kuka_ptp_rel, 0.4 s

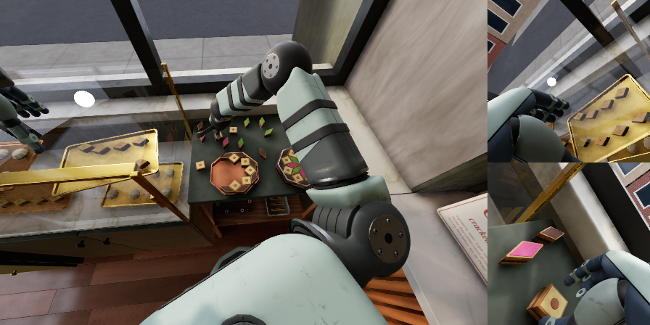R joints 115 11 25 87 28 11 -4, 618 -188 34, 1 -1 -100, 99 -16 1, 29, tips 12 11 104, 12 68 106, 5 37 62, -8 34 55. L joints 163 30 54 105 66 -26 -19, 471 167 393, 0 0 -100, -100 0 0, 81, tips 13 10 103, 18 -89 104, 3 -89 105, -11 -90 102. Torso joints 837. Base. Head -30 58. Camera 114 -34 616, 46 -26 -85, -50 -87 0

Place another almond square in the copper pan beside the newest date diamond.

R: PTP_REL {A1 -3.00, A2 -0.55, A3 -0.45, A4 -2.00, A5 -1.32, A6 0.86, A7 -0.37}
R: GRIP(20.7)
R: SET_thumb({thumb_x -0.1, thumb_y 6.2, thumb_z 0.0})
R: SET_index({index_x 0.1, index_y -4.9, index_z 0.0})
L: PTP_REL {A1 0.06, A2 0.05, A3 0.02, A4 0.09, A5 0.02, A6 0.00, A7 0.04}
